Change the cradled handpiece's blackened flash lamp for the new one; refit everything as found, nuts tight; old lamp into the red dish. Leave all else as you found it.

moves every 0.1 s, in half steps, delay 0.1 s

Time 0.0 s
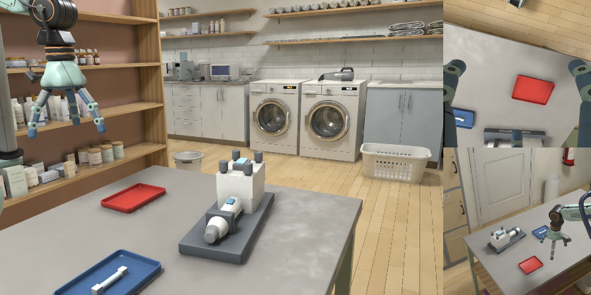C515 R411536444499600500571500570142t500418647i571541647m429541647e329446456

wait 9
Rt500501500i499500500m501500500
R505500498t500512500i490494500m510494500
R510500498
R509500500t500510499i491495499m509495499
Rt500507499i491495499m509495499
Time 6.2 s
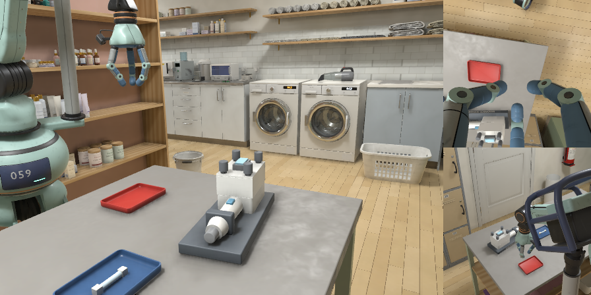C515 R437514493499600500578500562032t500476646i521512647m480512646e356424512

B483540490
B483540491
B483540490
B483540490
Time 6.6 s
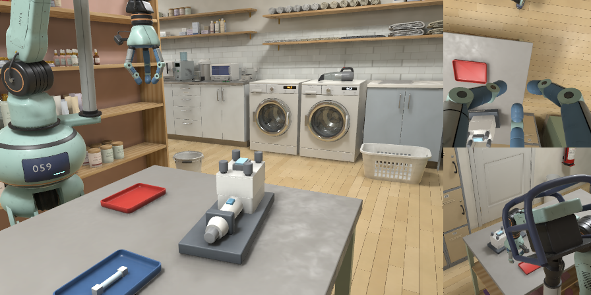C515 R445514506499600500580500560032t500476646i521512647m480512646e365424528

B483540490
B483540491
B483540491
B484538491
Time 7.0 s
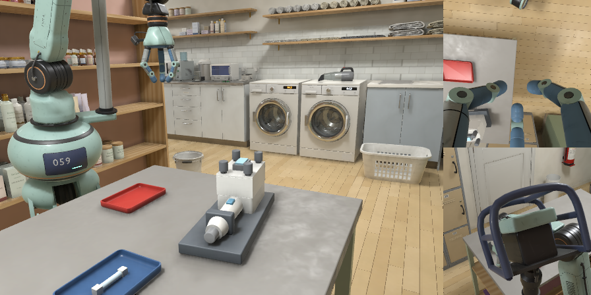C515 R454514520499600500582500558032t500476646i521512647m480512646e374424544

B484538490
B484537491
B485536491
B485535491
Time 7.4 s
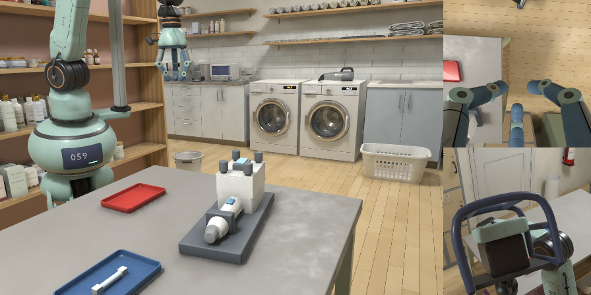C515 R462514532499600500583500555032t500476646i521512647m480512646e383424558

B486533492
B486532493
B487531493
B487530492
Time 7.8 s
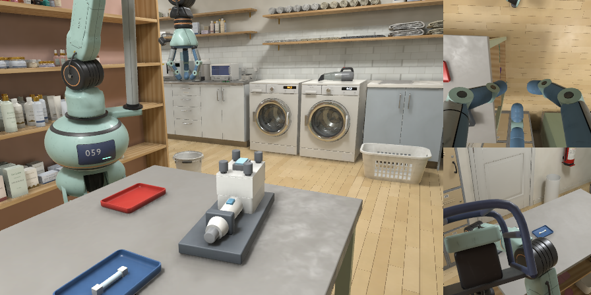C515 R469514542499600500584500554032t500476646i521512647m480512646e392424571

B488528493
B489526494
B490524494
B490523494
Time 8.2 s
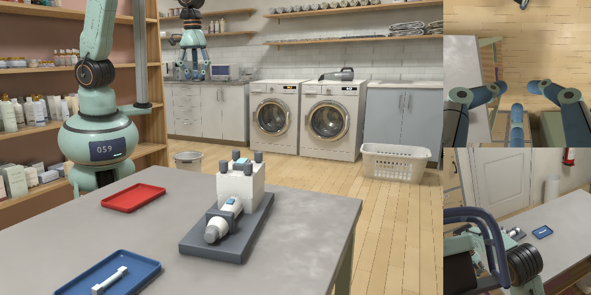C515 R477514552499600500586500552032t500476646i521512647m480512646e399424582

B491521495
B492519496
B493516496
B494514496
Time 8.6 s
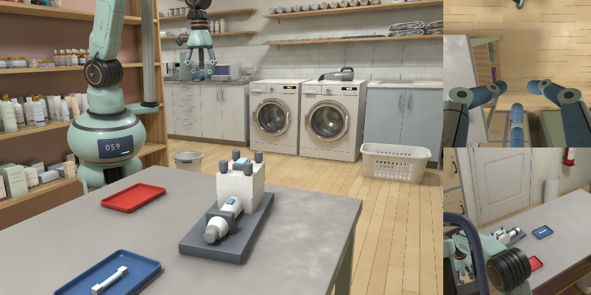C515 R482514558499600500586500550032t500476646i521512647m480512646e405424590

B495512497
B495510498
B496508498
B498506498
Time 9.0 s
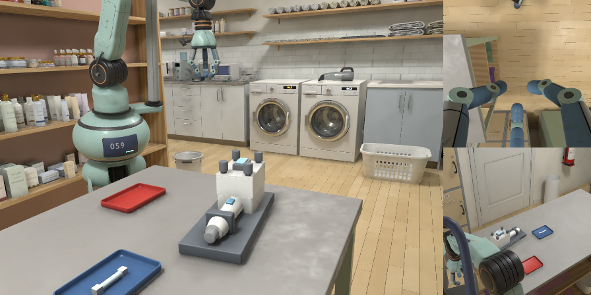C515 R485514561499600500587501550032t500476646i521512647m480512646e408424594

hold
B500501500
hold
hold
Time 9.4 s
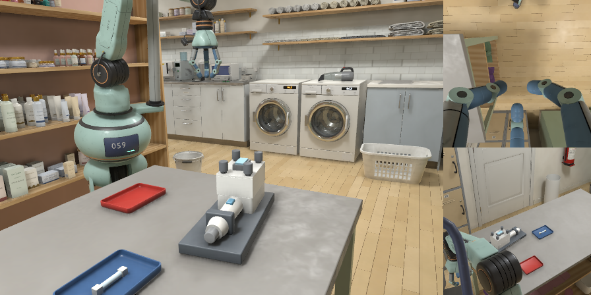C515 R485514562499600500587500549032t500476646i521512647m480512646e410424595

hold
hold
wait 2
B501502499
B502504497
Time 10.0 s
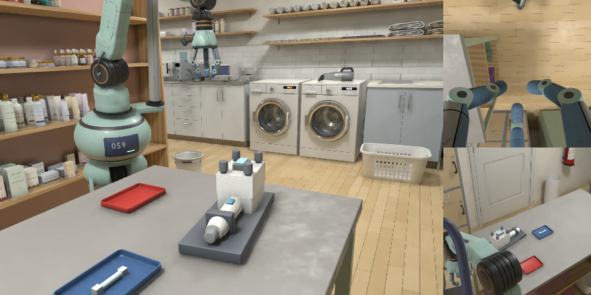C515 R485514562499600500587500549032t500476646i521512647m480512646e410424596

B503506495
B503508494
B504510493
B505511492
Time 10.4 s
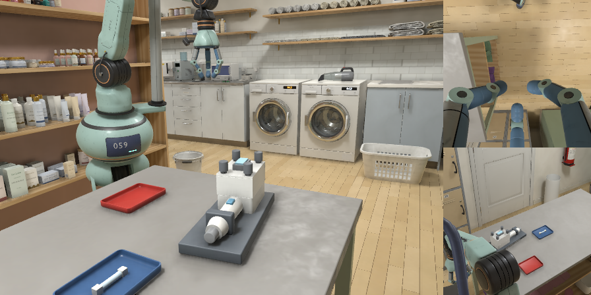C515 R487514561499600500588500548032t500476646i521512647m480512646e412424595

B506513490
B507515489
B508516487
B508518486
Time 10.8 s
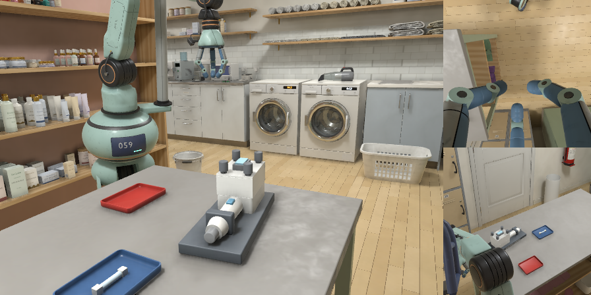C515 R492514558499600500589500546032t500476646i521512647m480512646e418424595

B509520485
B510521484
B511523483
B511525482
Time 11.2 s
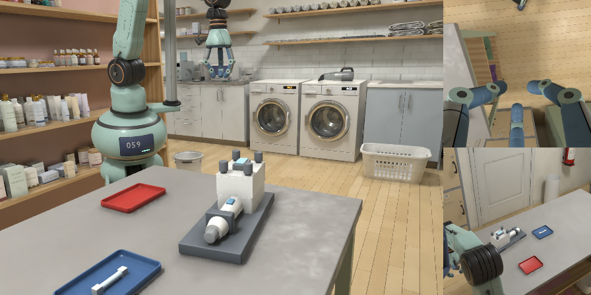C515 R499514554499600500591500542032t500476646i521512647m480512646e426424594

B512526480
B512527479
B513528479
B514530478
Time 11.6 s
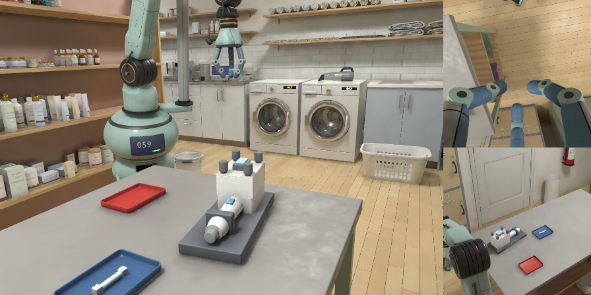C515 R507514549500600500593500536032t500476646i521512647m480512646e438424593

B515531477
B515532475
B515533475
B516534474
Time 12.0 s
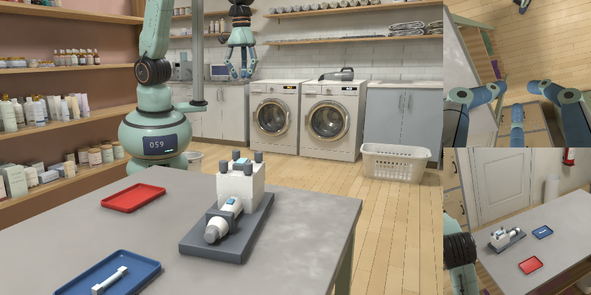C515 R518514541500600500596500529032t500476646i521512647m480512646e451424590

B517535473
B517536473
B517537473
B518538471
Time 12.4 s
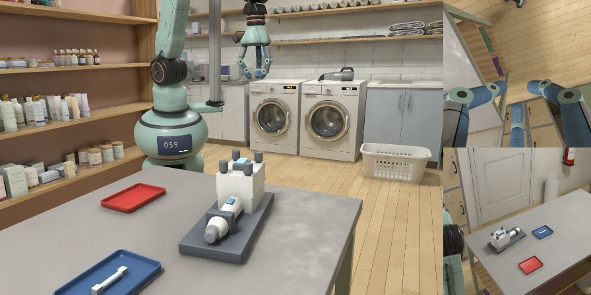C515 R527514533500600500597500522032t500476646i521512647m480512646e466424586

B518538471
B518538471
B518539471
B519539470
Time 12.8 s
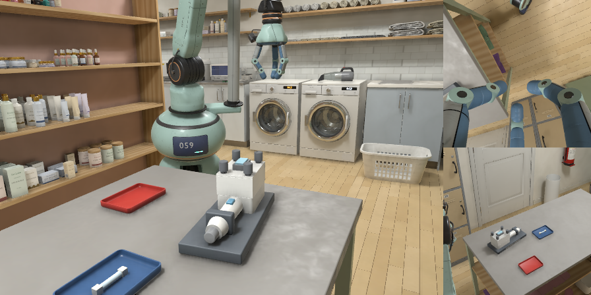C515 R540514520500600500599500513032t500476646i521512647m480512646e482424580

B519540469
B519540470
B519540470
B519539470
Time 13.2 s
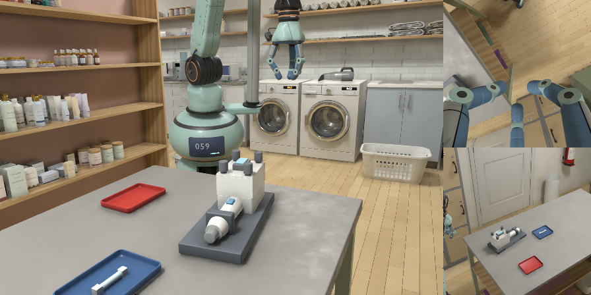C515 R550514507500600501600500503032t500476646i521512647m480512646e498424572

B519539470
B519540470
B519540470
B519540470
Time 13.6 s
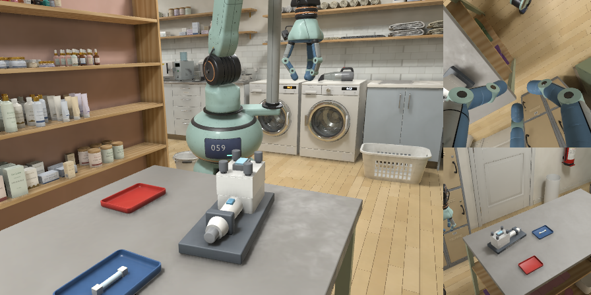C515 R559514493500600501600500494032t500476646i521512647m480512646e513424563

B518538471
B518538470
B518538471
B518538472
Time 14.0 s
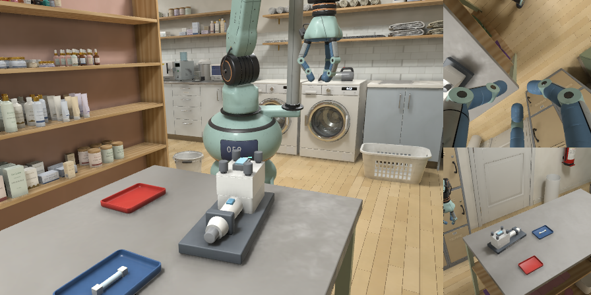C515 R566514479500600501599500485032t500476646i521512647m480512646e527424552

B517537472
B516535473
B517535473
B516534474
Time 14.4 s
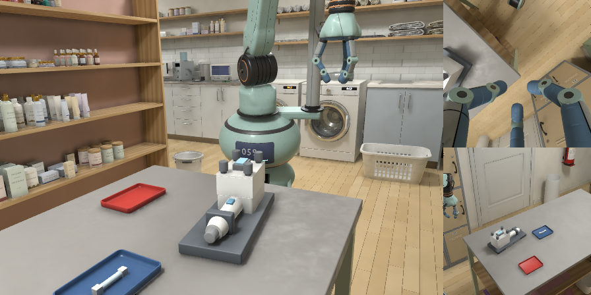C515 R572514465500600501597500477032t500476646i521512647m480512646e540424541

B516534475
B515532476
B514530477
B513529478
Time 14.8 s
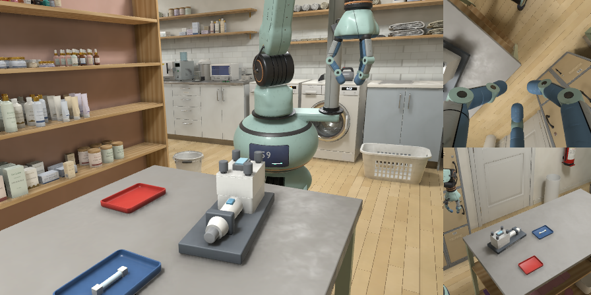C515 R577514452500600501595500469032t500476646i521512647m480512646e550424530

B513528479
B513527479
B512526480
B511524482
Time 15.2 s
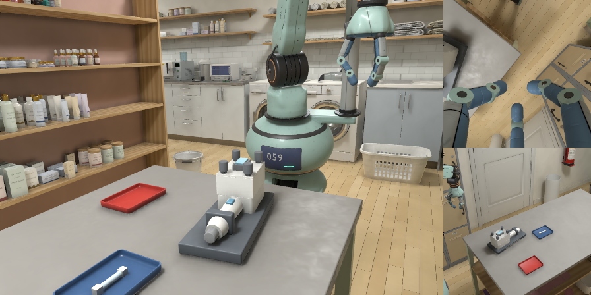C515 R579514441500600501593500463032t500476646i521512647m480512646e558424521

B510523483
B510521484
B509519485
B508518487
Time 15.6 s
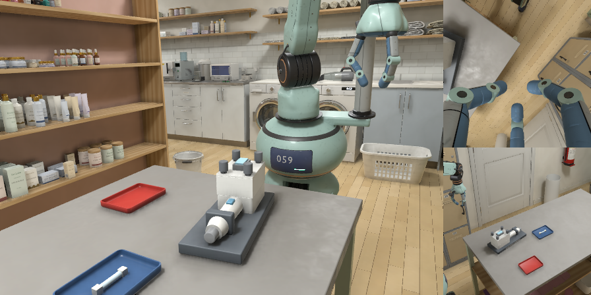C515 R581514431500600501591500458032t500476646i521512647m480512646e564424512

B507517488
B507515489
B506512490
B505511492
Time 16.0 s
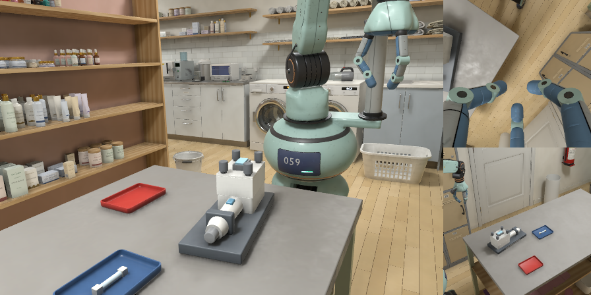C515 R582514425500600501589500455032t500476646i521512647m480512646e568424506

B504509493
B503507495
B502506496
B502504497
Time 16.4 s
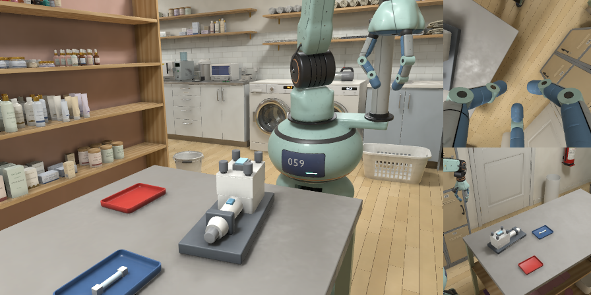C515 R583514421500600501588501453032t500476646i521512647m480512646e571424503

hold
hold
hold
hold
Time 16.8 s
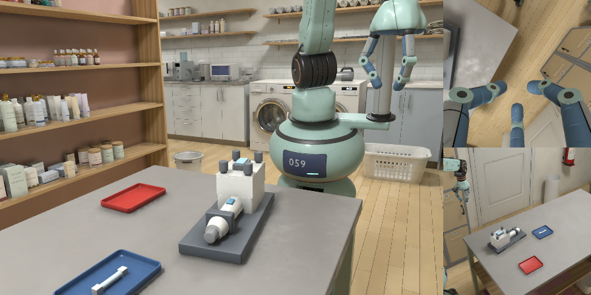C515 R583514420500600501588500452032t500476646i521512647m480512646e571424502

hold
hold
hold
R479506501500532500500
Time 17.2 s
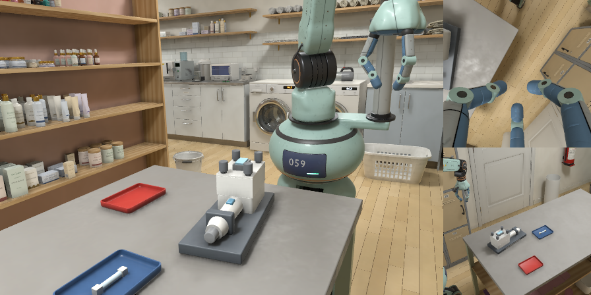C515 R583514420500600501588500452032t500476646i521512647m480512646e571424502

R459512502500566500500
R442518501500588500500
R435520502500598500500
R432520503500604500500
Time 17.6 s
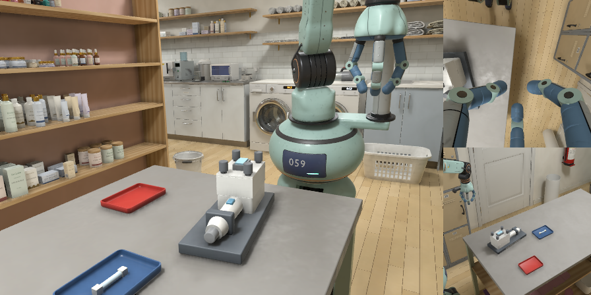C515 R573517420500600501552501415032t500476646i521512647m480512646e569424502

R432520503499606502500
R432520503499608502500
R432520503500606500500
R432522503500606500500
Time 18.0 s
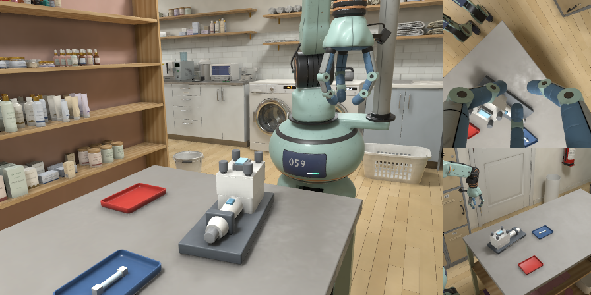C515 R558521420500600500475500403032t500476646i521512647m480512646e566425501

R434522503500606500500
R434520503499606502500
R432518503499604502500
R432520503500606500500
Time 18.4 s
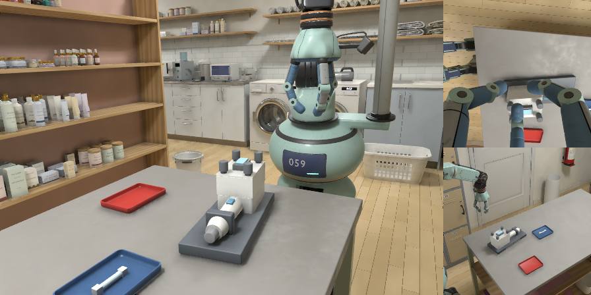C515 R545525421500600500418500442032t500476646i521512647m480512646e562426498

R432520503500606500500
R432520503499606502500
R434522503499606502500
R432520503500608500500
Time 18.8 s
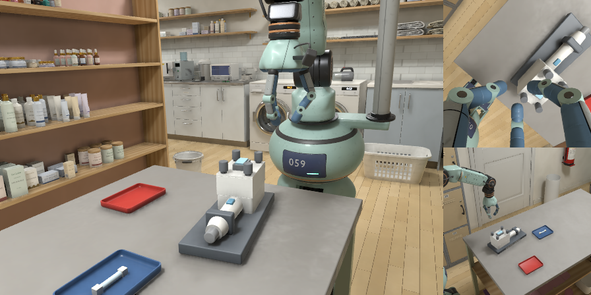C515 R528530422500600500404500529032t500476646i521512647m480512646e557429495

R432520503500606500500
R433520501500606500500
R435520502500606500500
R434520503499606502500
